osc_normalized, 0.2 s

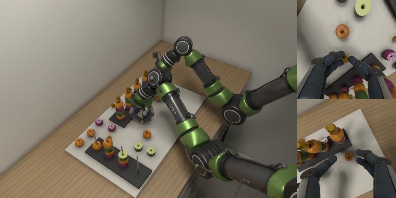R 639 -291 130, 29 -17 -94, -50 -87 0, 46, tips 0 -32 145, 12 31 147, -12 31 147. L 628 -104 66, 0 0 -100, 86 52 0, 8, tips 0 13 145, 12 -13 146, -12 -13 147. Base. Camera 300 519 900, 30 -63 -71, -90 -43 0

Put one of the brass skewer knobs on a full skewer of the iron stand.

[-0.049, 0.014, -0.184, 0.000, 0.000, 0.000, 0.27, 0.000, 0.000, 0.000, 0.000, 0.000, 0.000, 0.000, 0.000, 0.000, 0.060, 0.244, 0.152, -0.002, -0.002, 0.044, 1.00, 0.000, 0.000, 0.000, 0.000, 0.000, 0.000, 0.000, 0.000, 0.000, 0.000, 0.000, 0.000]
